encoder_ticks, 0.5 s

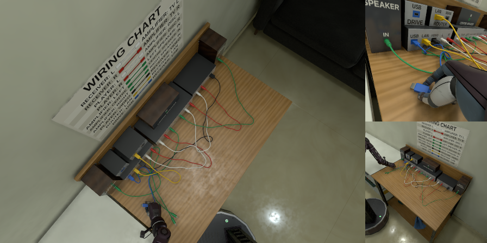R joints 106 -4 147 125 18 -39 -87, 394 -410 13, 49 -13 -86, -17 -98 5, 3, tips 12 33 104, 12 61 108, 5 37 58, -8 35 52, -18 34 47. Torso joints 558. Base. Camera 187 -525 1240, -3 -24 -97, -99 14 0
3257,2001,3717,3475,2249,1599,1062,3,12,33,104,12,61,108,5,37,58,-8,35,52,-18,34,47,558,0,0,2048

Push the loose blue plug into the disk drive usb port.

3231,1994,3716,3462,2295,1592,1028,0,13,35,103,14,41,104,5,36,59,-8,34,53,-18,33,48,562,0,0,2048
